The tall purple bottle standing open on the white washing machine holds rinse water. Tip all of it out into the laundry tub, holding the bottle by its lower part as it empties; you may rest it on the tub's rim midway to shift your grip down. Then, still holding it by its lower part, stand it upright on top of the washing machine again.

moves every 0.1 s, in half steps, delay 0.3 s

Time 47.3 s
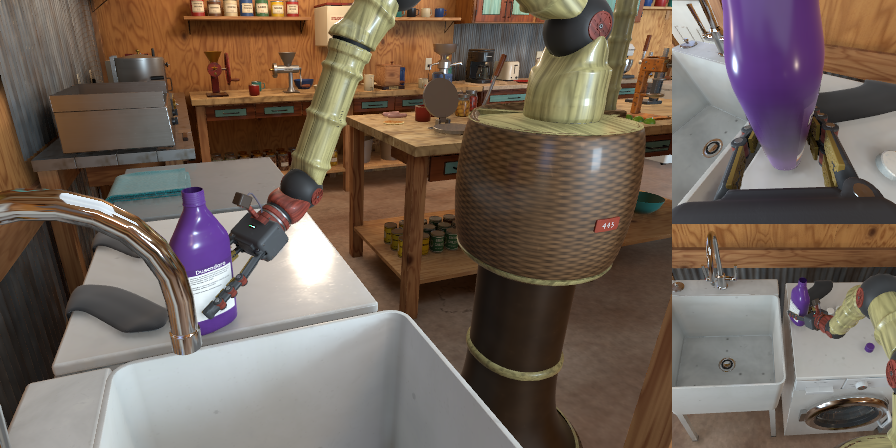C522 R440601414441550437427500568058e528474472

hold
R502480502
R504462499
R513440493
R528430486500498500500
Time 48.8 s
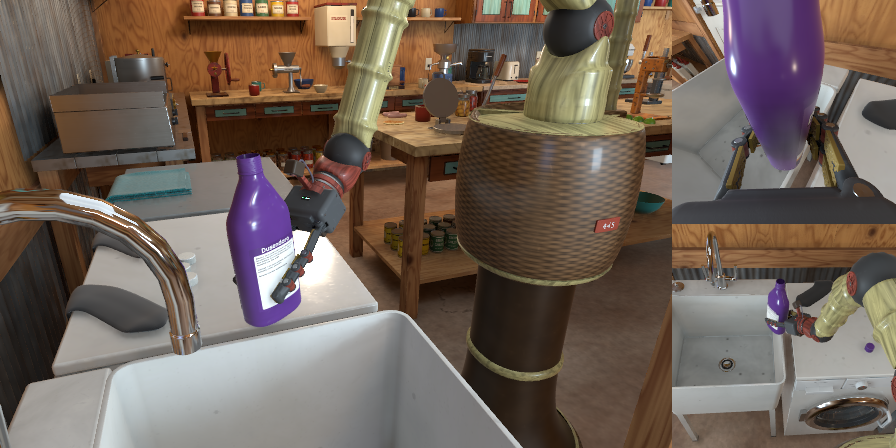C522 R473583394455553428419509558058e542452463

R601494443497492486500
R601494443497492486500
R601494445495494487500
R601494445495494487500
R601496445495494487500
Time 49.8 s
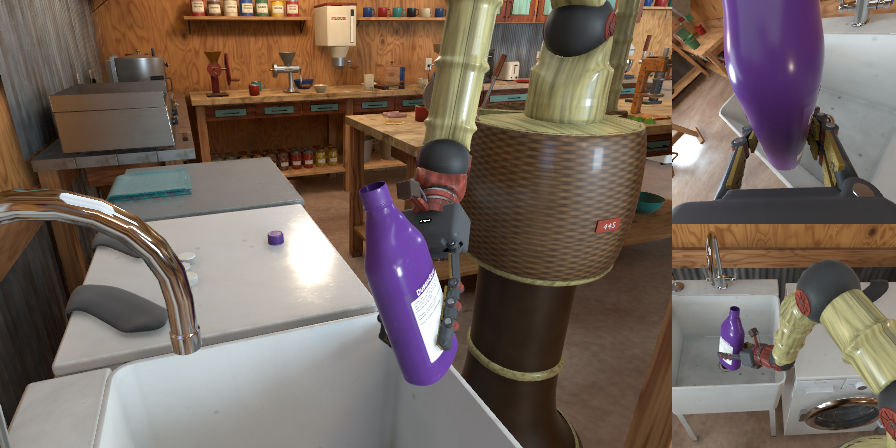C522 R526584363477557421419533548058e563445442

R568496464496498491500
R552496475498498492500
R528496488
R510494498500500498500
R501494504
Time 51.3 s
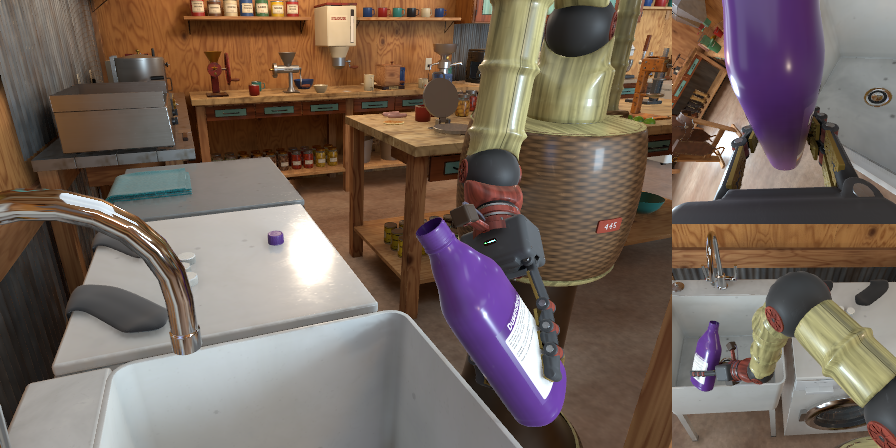C522 R549584350497557418433560544058e570446432

R493490504492500461500
R493488504494500460500
R493488506494500460500
R491488506492500463500
R493490506493500467500
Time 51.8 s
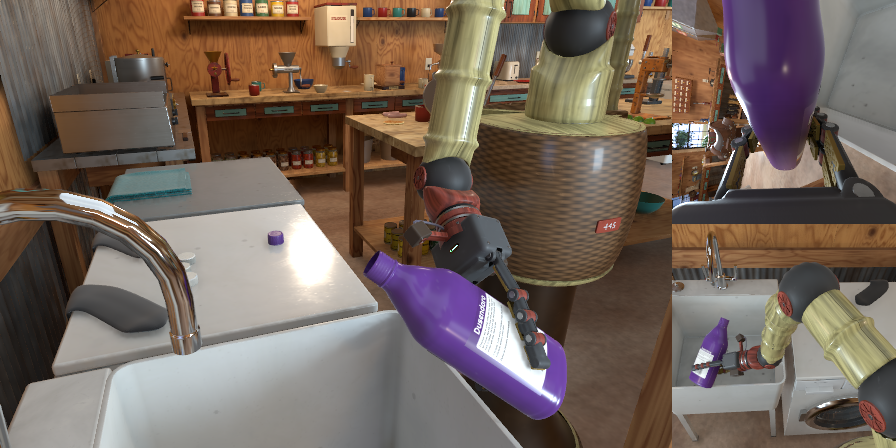C522 R547583350517549415460582540058e559451434

R493488504494502469500
R495488503494502471500
R495490503494500473500
R495490503495500475500
R493488504495500476500
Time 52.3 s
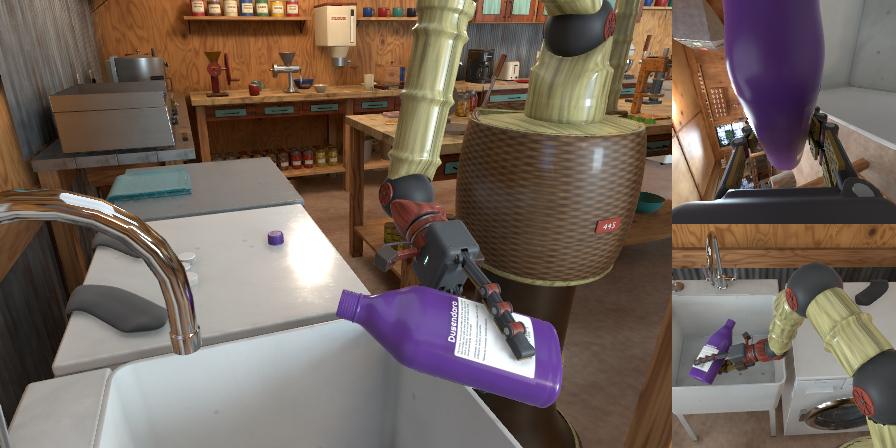C522 R544582350529539412486592536058e552457436

R493488506496500478500
R495488505495500476500
R495488503495500476500
R493488504496500478500
R491486504496502478500
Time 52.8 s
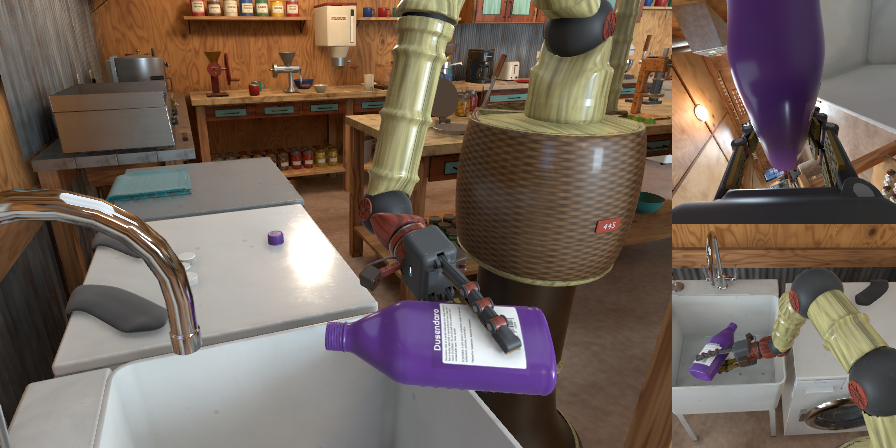C522 R543581351538527411508594532058e546464437

R493486506496502478500
R493486506496500478500
R493486504496500478500
R491486504495500476500
R491486504495500476500
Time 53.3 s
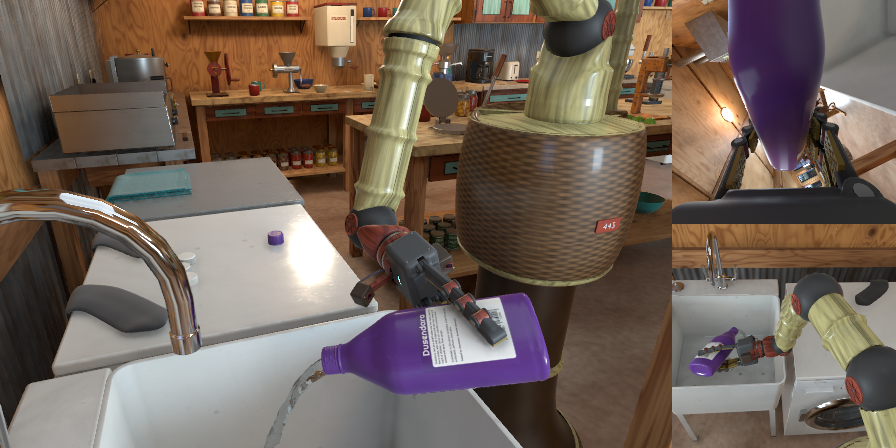C522 R541579351542515410529591529058e542471437

R489486506496500478500
R487484505496500478500
R487484505496500478500
R487486505496502478500
R487486505496502480500
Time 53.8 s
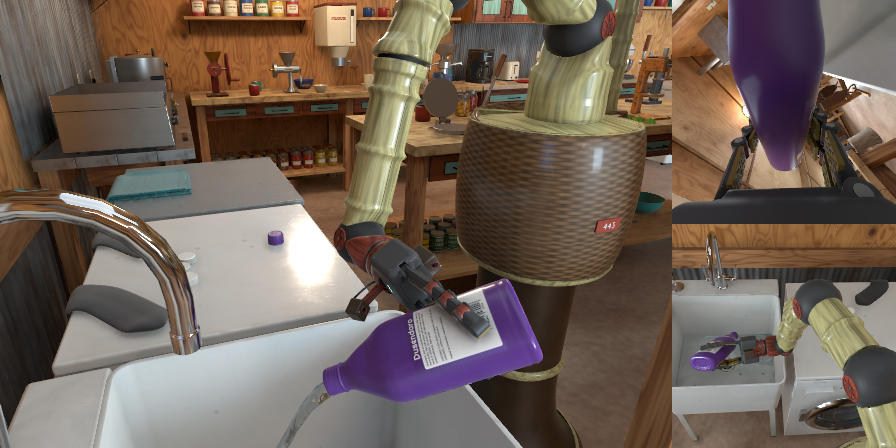C522 R538576351544502410548584526058e539478438

R487488505496500482500
R487486505497500484500
R491488506498500488500
R493490504498500492500
R496492503499500496500
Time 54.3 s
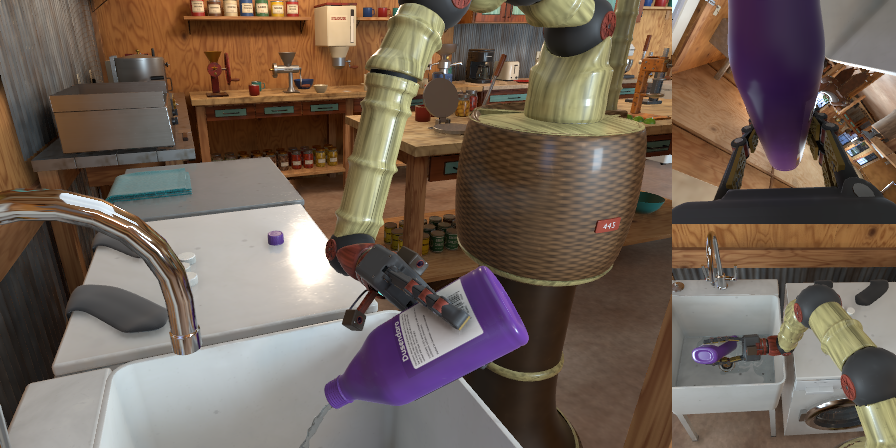C522 R534574352544491410563574523058e537484439

hold
hold
hold
hold
hold
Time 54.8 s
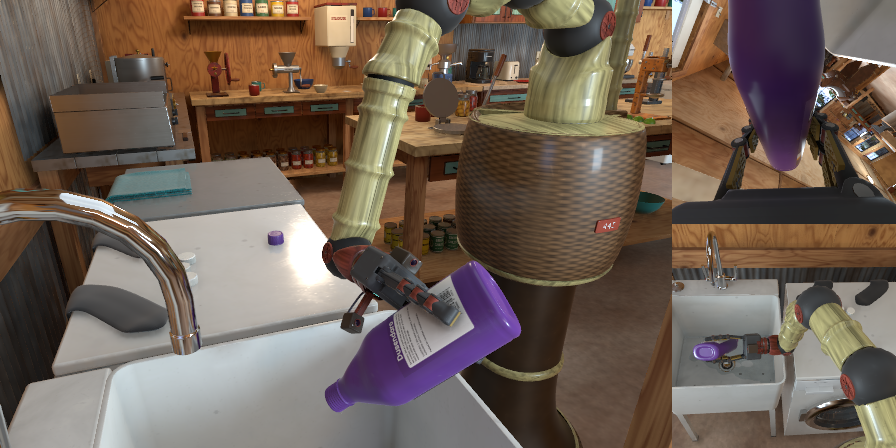C522 R532573352543488410567570522058e537486439

hold
hold
hold
hold
hold
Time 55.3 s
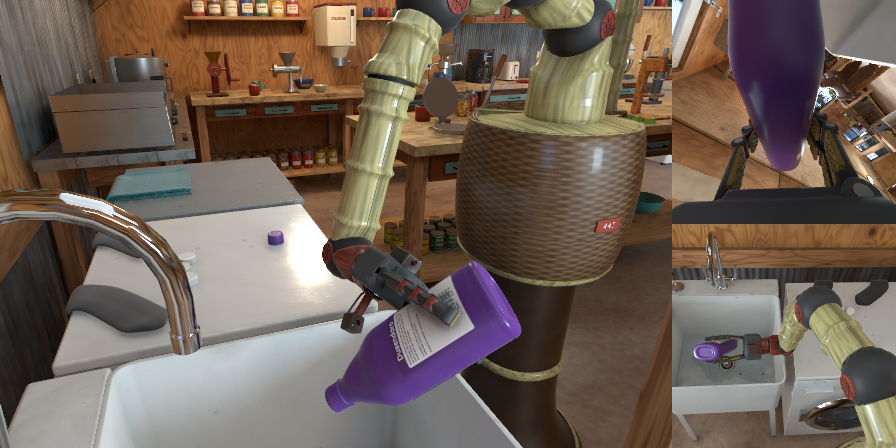C522 R532573352543488410567570523058e537486439

hold
hold
hold
hold
hold
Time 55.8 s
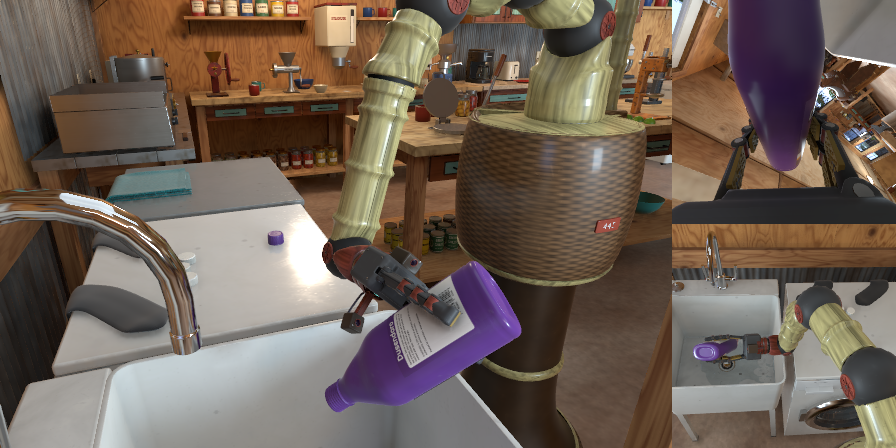C522 R532573352543488410567570523058e537486439

hold
hold
hold
hold
hold
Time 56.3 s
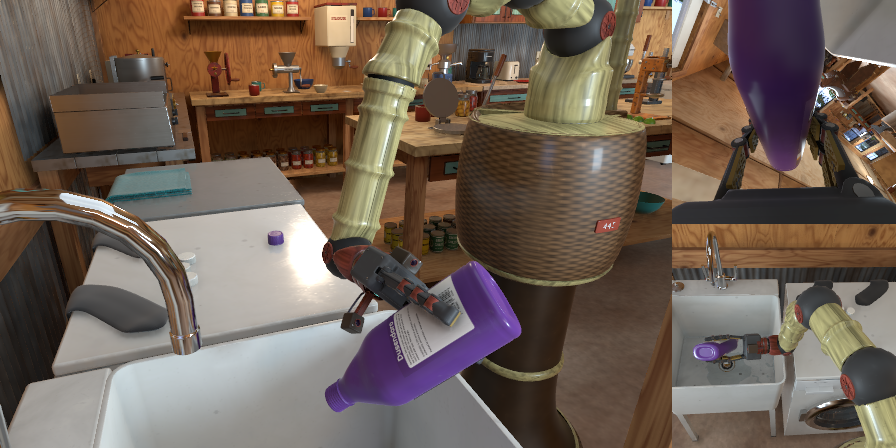C522 R532573352543488410567570523058e537486439

hold
hold
hold
hold
hold
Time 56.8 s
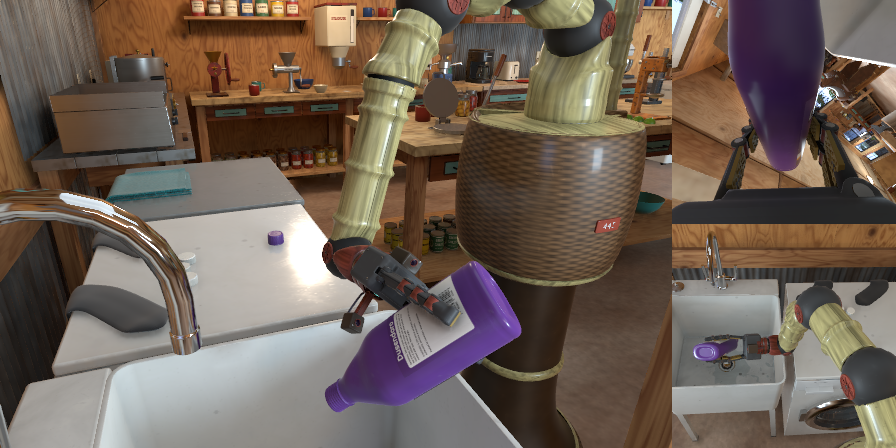C522 R532573352543488410567570523058e537486439

hold
hold
hold
hold
hold
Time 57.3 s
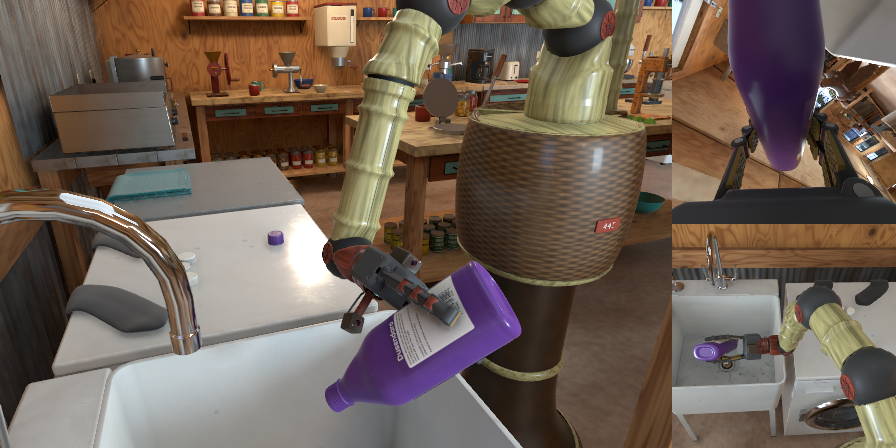C522 R532573352543488410567570523058e537486439

R509500502502500508500
R516504501502500518500
R524508499504500528500
R528510498505500534500
R526512499508500537500
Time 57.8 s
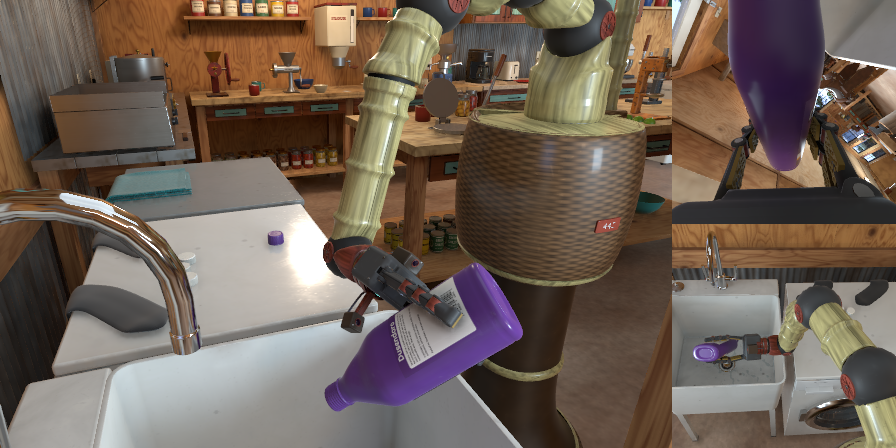C522 R533573352543490410565573523058e537485439

R524512499508500539500
R520510500506498540500
R518508500506498540500
R515508501506500540500
R515508501508500539500
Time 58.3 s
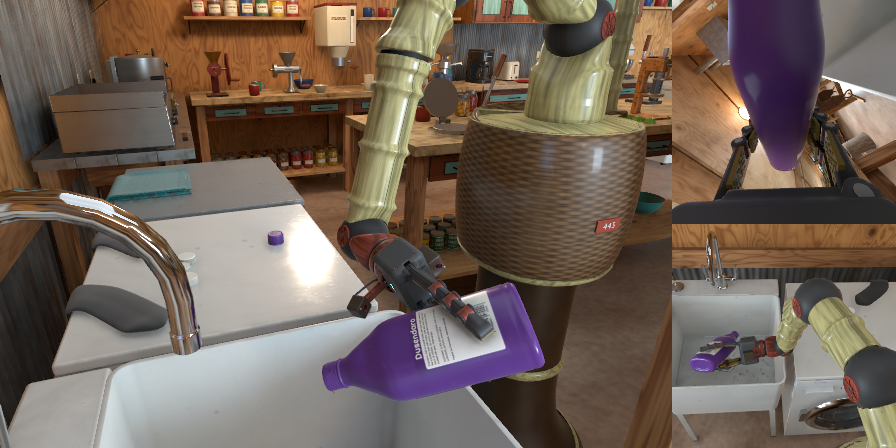C522 R539578351543508410539588527058e540476438

R515506501508500539500
R514504499508500539500
R513502502508500539500
R511502502510500539500
R503502505512500538500
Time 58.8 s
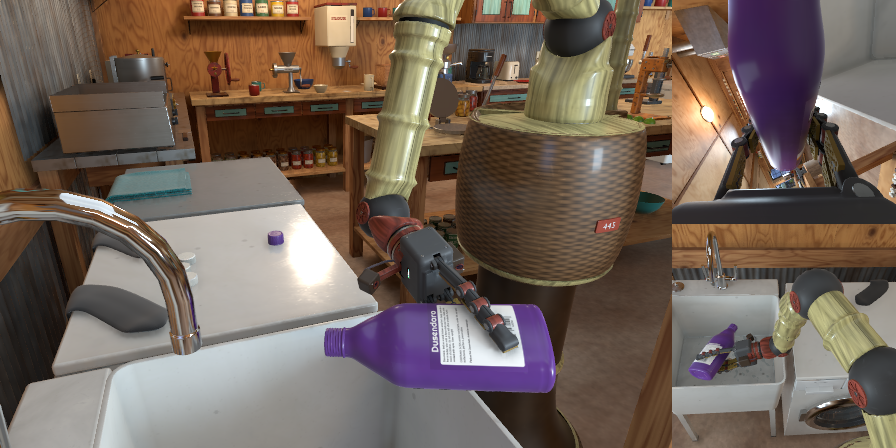C522 R543581351537528411507594532058e545466437

R492502512511500536500
R460500533511502533500
R425498552510502531500
R405496564507502527500
R403496564507502523500
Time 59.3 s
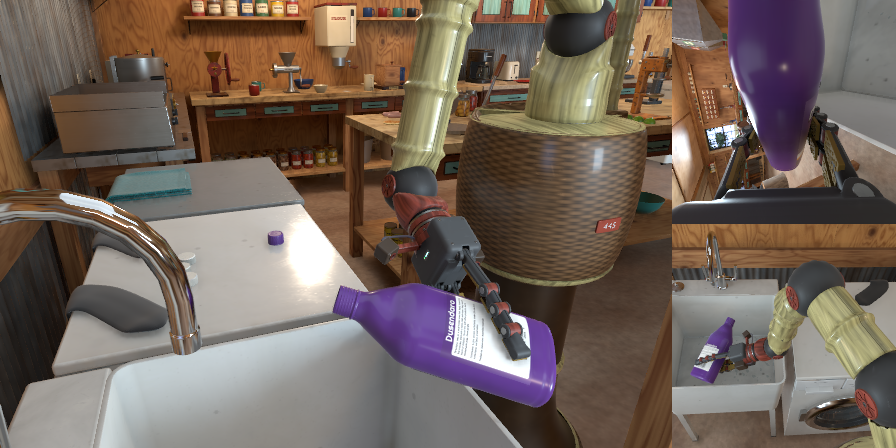C522 R543583352524546415476588541058e553454436

R407498564506504519500
R408496561506504519500
R408496561506502519500
R406494562506502519500
R405498564506504519500
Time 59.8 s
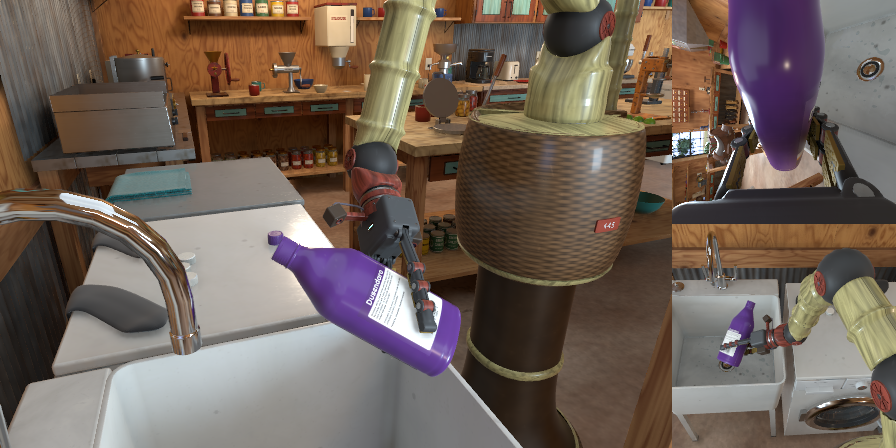C522 R518583368511555417459578547058e546450448

R405498564506504521500
R407496564506504521500
R406496562507504523500
R406498562507504523500
R407498564507504525500
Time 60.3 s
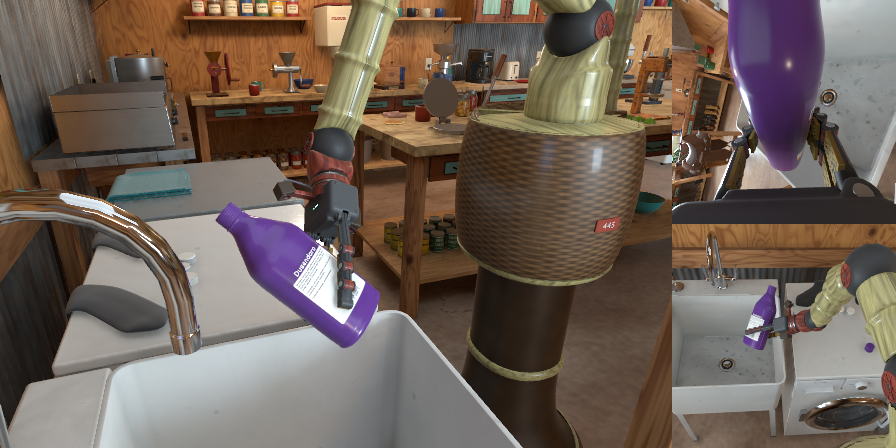C522 R493584384499560420447567552058e539450459

R407498564507506527500
R407500564508506529500
R411502563509506533500
R412502561507508535500e482524524
R421502555508508537500e485522517
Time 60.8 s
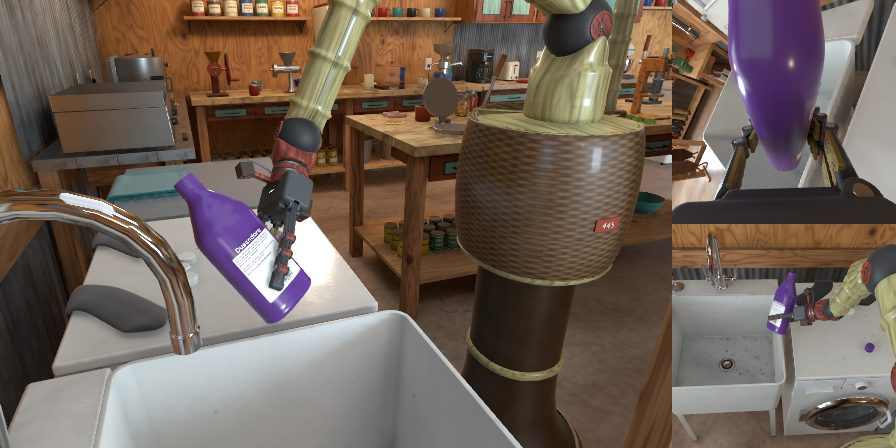C522 R468584400483563424436551557058e533452470

R434504546508508539500
R450506535508508539500
R462506526508510537500
R473508520507508533500
R482510514504508530500
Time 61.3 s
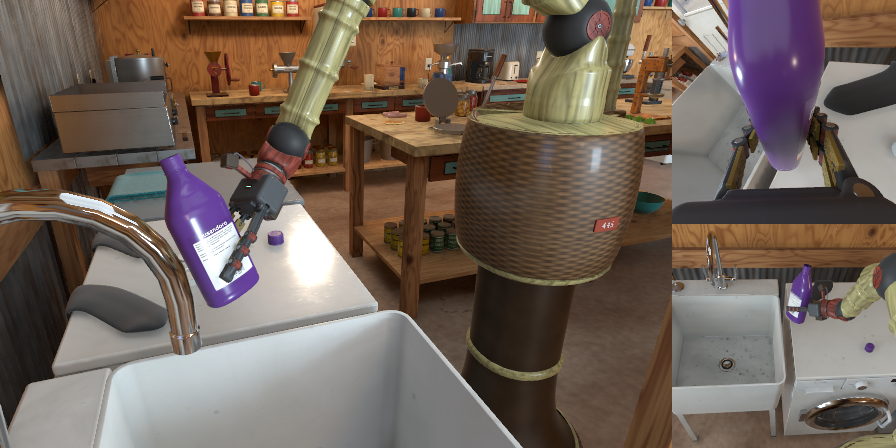C522 R447586414459559430427525564058e530457476

R488510511503506526500
R492514510504506522500
R493526507503504514500
R495538505
R496540503
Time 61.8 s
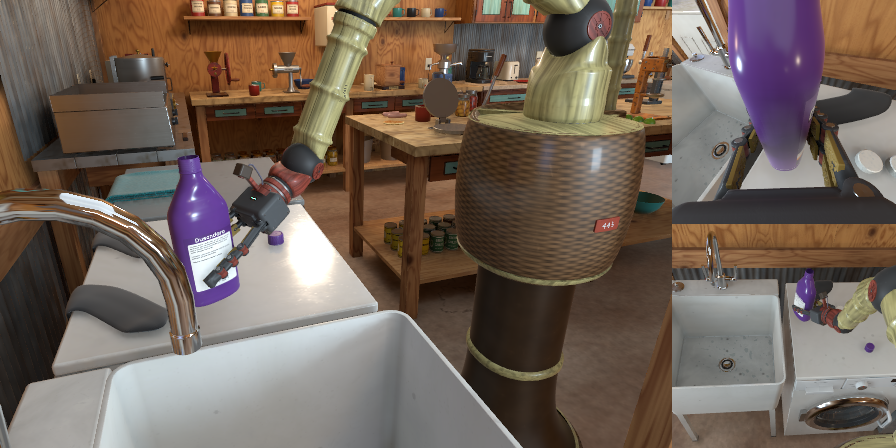C522 R440590418440549436428502569058e532464477

R500532502
R502522502
R505514503
R502504502
R502498502
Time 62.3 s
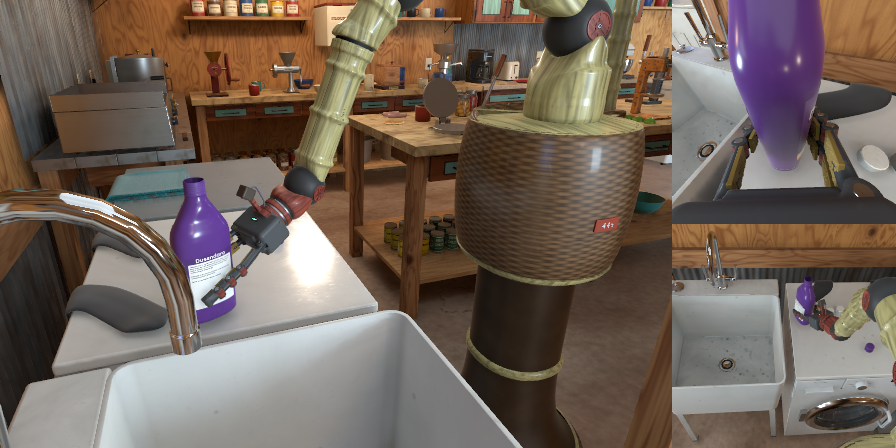C522 R439600419438547437429499570058e530475476

hold
hold
R502498502498500500527
hold
hold
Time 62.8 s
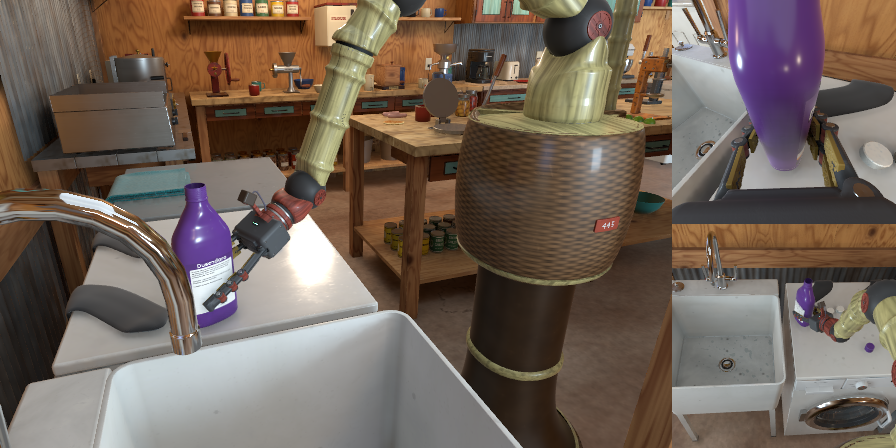C522 R439601419438547437429499570058e530476476

hold
hold
hold
hold
hold
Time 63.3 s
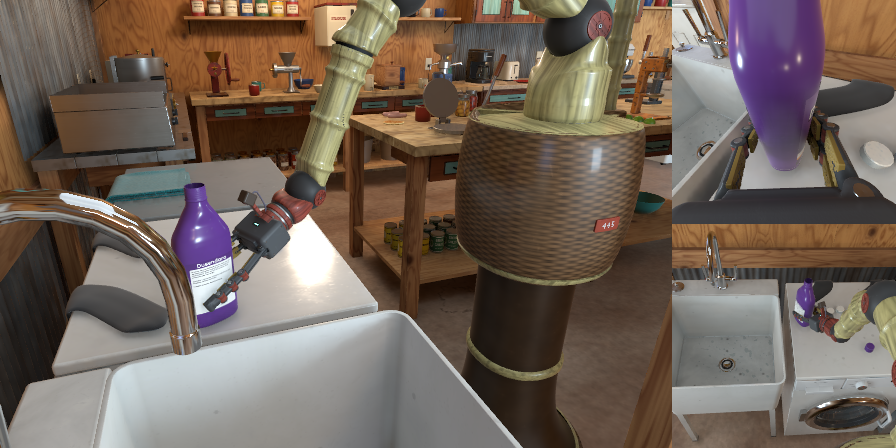C522 R439601419438547437429499570061e529477476

hold
R502496500
R507492507500500500520
R518484517
R533472534
